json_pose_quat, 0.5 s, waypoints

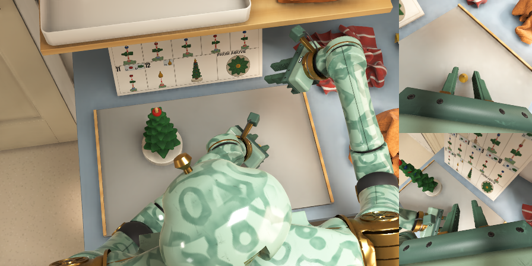R 523 -200 256, 37 53 -76, 82 -57 0, 27. L 430 -169 55, 36 -54 -77, -83 -55 0, 31. Base. Camera -66 71 1333, 39 -6 -92, -15 -99 0
{"right": {"position": [0.523, -0.200, 0.256], "rotation": [0.160, -0.834, -0.433, -0.304], "gripper": 0.027}, "left": {"position": [0.430, -0.169, 0.055], "rotation": [0.162, 0.828, -0.445, 0.302], "gripper": 0.031}, "base": [0.000, 0.000, 0.000]}

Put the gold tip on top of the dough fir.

{"left": {"position": [0.431, -0.167, 0.032], "rotation": [0.154, 0.837, -0.427, 0.306]}}
